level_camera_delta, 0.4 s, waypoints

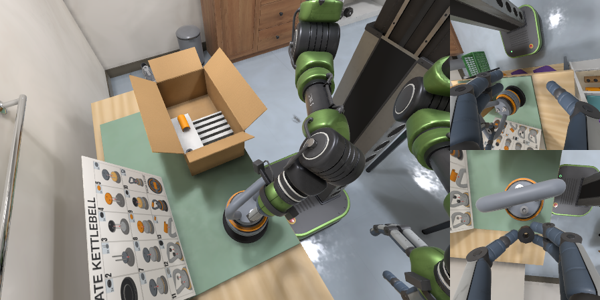R 71 525 173, -10 99 12, 84 2 54, 18, tips 0 -18 145, 12 17 146, -12 17 146. L 308 513 70, -3 90 43, 6 43 -90, 70, tips 0 44 145, 12 -43 147, -12 -43 147. Base. Camera 776, -4 83 55, 100 5 0

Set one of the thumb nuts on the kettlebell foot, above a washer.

R497566505499498500485t500511496i500490496m500490497 L500500500500500500501t500500500i500500500m500500500 B500500500
